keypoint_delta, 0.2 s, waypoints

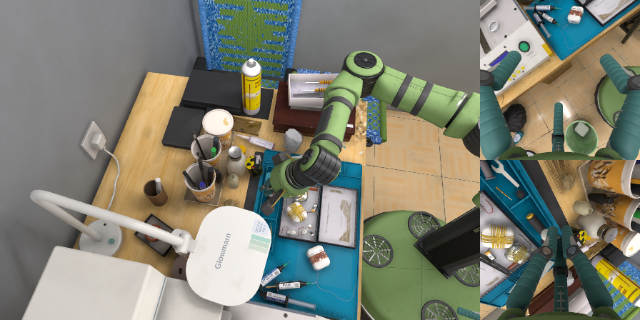R 42 815 344, -43 89 16, -89 -45 5, 8. L 367 729 -1, -65 63 42, 45 -13 89, 102. Camera 949, -3 88 47, 100 3 0

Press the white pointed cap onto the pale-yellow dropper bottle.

R481503506485488524496488531 L500500500
